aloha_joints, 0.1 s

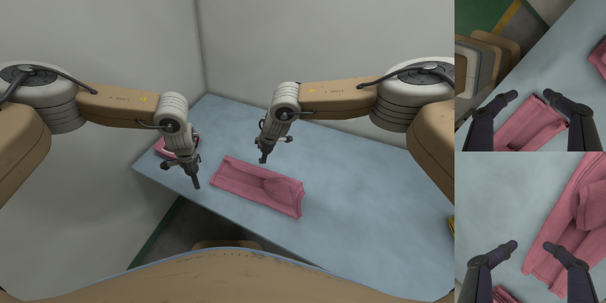R joints 94 10 -114 82 -63 -9 -17, 485 -140 112, 28 -1 -96, -96 0 -28, 42, tips 0 -30 146, 0 29 147. L joints 93 10 -110 95 -70 0 14, 369 121 103, 0 0 -100, 94 34 0, 42, tips 0 30 146, 0 -29 147. Torso joints 562. Base. Head 0 52. Camera 95 -1 624, 61 0 -79, 0 -100 0
[1.624, 0.176, -1.926, 1.652, -1.217, 0.006, 0.248, 0.33, 0.000, 0.030, 0.146, 0.000, -0.029, 0.147, 1.646, 0.170, -1.991, 1.428, -1.093, -0.158, -0.302, 0.34, 0.000, -0.030, 0.146, 0.000, 0.029, 0.147, 0.562, 0.000, 0.000, 0.000, 0.001, 0.908]

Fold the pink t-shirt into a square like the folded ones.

[1.623, 0.176, -1.926, 1.653, -1.217, 0.005, 0.249, 0.33, 0.000, 0.030, 0.146, 0.000, -0.029, 0.147, 1.646, 0.171, -1.991, 1.430, -1.093, -0.159, -0.301, 0.34, 0.000, -0.030, 0.146, 0.000, 0.030, 0.147, 0.562, -0.001, -0.004, 0.031, 0.001, 0.908]
